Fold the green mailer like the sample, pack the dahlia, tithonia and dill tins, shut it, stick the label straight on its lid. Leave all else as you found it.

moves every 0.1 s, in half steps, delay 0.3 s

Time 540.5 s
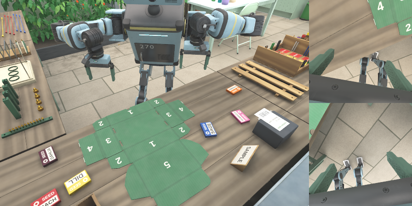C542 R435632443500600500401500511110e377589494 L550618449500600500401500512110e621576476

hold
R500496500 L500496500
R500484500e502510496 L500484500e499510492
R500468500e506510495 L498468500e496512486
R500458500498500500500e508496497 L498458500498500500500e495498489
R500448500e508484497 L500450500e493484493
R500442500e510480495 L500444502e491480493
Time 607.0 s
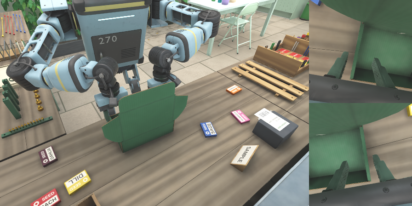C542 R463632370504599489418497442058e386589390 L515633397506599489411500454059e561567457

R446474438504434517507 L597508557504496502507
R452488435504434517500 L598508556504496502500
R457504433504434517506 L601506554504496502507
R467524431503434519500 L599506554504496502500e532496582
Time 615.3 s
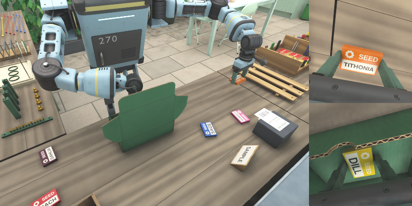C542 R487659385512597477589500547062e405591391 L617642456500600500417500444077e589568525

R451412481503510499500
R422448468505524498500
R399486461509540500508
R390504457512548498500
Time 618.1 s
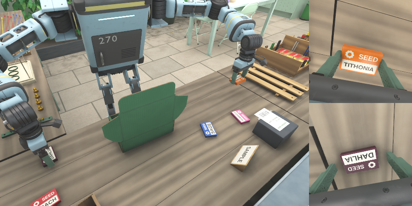C542 R396658349500600500562500422109e344583402 L617642456500600500417500444077e589568525

R500500500500500500460
R500500500500500500460
R500500500500500500460
R500500500500500500460
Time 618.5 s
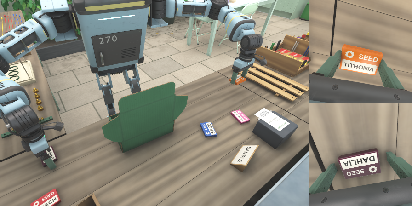C542 R397660349500600500562500422109e345584402 L617642456500600500417500444077e589568525

R500500500500500500460
R500500500500500500490
R500494500500500500490
R500466500500500500490
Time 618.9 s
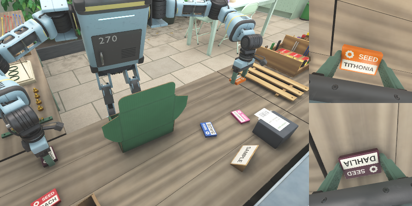C542 R397661349500600500562500422077e345584402 L617642456500600500417500444077e589568525

R500434500
R500420500
R500426500e492468499
R500454500
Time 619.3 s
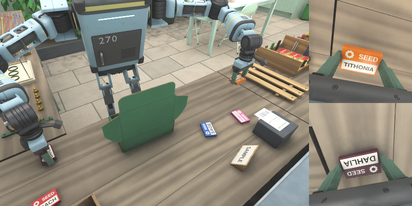C542 R396656349500600500562500422077e344583402 L617642456500600500417500444077e589568525

hold
hold
hold
L455496478500522500500
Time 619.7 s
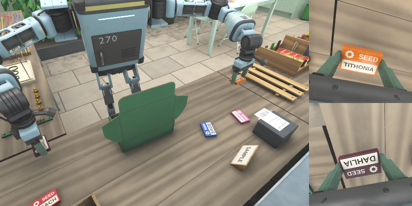C542 R396643349500600500562500422077e342577402 L617642456500600500417500444077e589567525

L411494459500544500500
L393494451500550500500
L394496452500550500500
L394496452500552500500
L396494453499550502500e499494452
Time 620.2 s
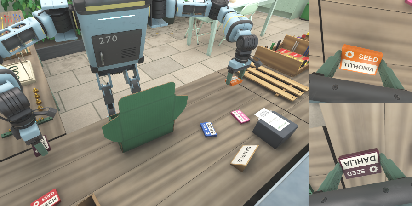C542 R397643349500600500562500422077e342577402 L604641450500600500407500463077e589568523

L396494453501550503500
L397494451500550500500
L396496453500550500500
R500498500 L396494453500550500500e487498425
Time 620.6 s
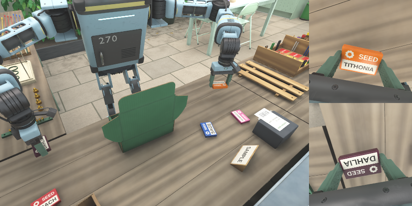C542 R397643349500600500562500422077e342577402 L584640441500600500400500496077e589568516

L397494451499550502500e481494418
L399492447499550502500e476496415
L404490441500550500500e468498412
L405492437500552500500e458500406
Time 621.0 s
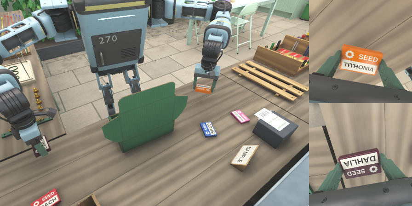C542 R397643349500600500562500422077e342577402 L561639430501600500406501534077e587567500

L408492436500550500500e452498409
L408490436500548500500e445498411
L409488434500542500500e439498415
L409488434498534499500e433500419
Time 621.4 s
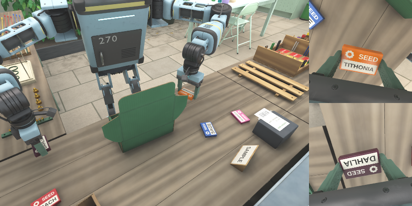C542 R397643349500600500562500422077e342577402 L539637417500600500426500567077e580567481

L407488433498520499500e428500425
L411496438e425504432
L428528449e433520447
L452568466e448538464
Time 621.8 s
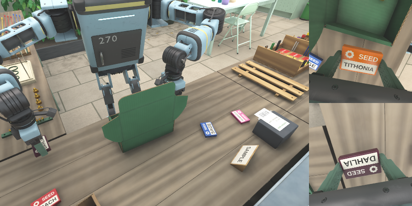C542 R397643349500600500562500422077e342577402 L519635403500600500451500587077e566566461

L477596483e468552484
L496602494e480554496
L502578501
L502542501497500501515
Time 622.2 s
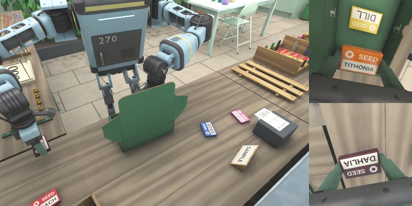C542 R396643349500600500562500422077e342577402 L502641392500600501454499589077e551571449

L500516500
hold
hold
hold
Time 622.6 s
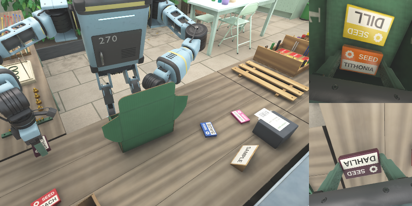C542 R397643349500600500562500422077e342577402 L502658391500600500454500589079e548580449

hold
L500490500
L500446500
L504400502
L511382509498500506500e537436516
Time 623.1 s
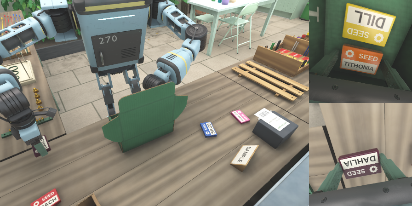C542 R397643349500600500562500422077e342577402 L502658392500600500453500589092e548580449

L524386521495500511492e552438531
L544394534494500515500
L561406546493500517484
L572414551492500518500
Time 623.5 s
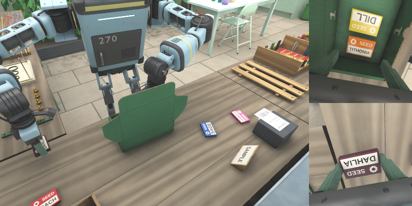C542 R396643349500600500562500422077e342577402 L504634394496600497454501589087e556567453

L575418539492500518487
L579430499493500517500
L583444455493500517486e516488524
L584458423493500517500e496494494
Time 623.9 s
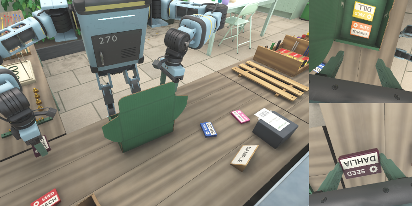C542 R397643349500600500562500422077e342577402 L517616403485598491454501589064e570562466

L576468415492498514500e484500476
L545484446494498508500
hold
L498502499500500500500
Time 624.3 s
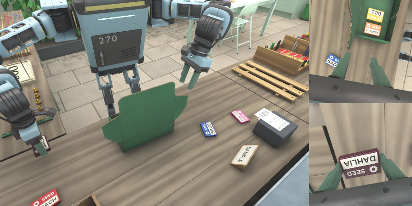C542 R396643349500600500562500422077e342577402 L535604392472595485454500589044e575560473

hold
hold
R545492517500504500500
R592482535500508500500
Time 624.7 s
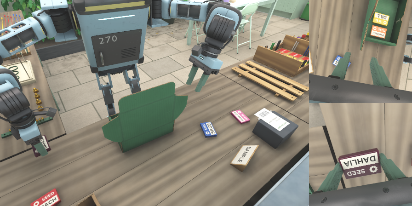C542 R397643349500600500562500422077e342577402 L539603388469594484453500588044e574560471

R609478541500508500500
R609480541500508500500
R605480539500508500500e564500469
R605480539500508500500e570498469
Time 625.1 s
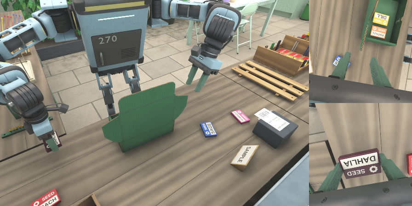C542 R409640353500600500559500419077e346578400 L538603388470594484453500588044e574560470

R607484540500508500500e575502472
R609492541500508500500e581508474
R607492540501508498500e586506478
R607494540501508498500
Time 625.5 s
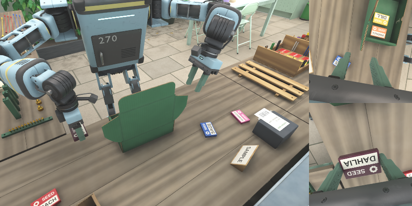C542 R433636362500600500554500416077e360578393 L538603388470594484453500588044e574560471

R607496540500506500500
R603504540500506500500
R582532531
R555568519
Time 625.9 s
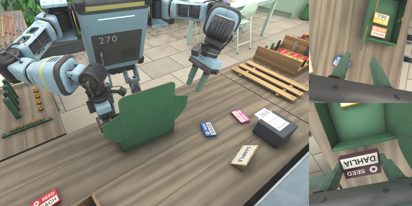C542 R457635371500600500549500413077e378580388 L539603388470594484453500588044e574560470

R526598509e529542513
R507604503e512542514
R500576500
R498542499498500499515
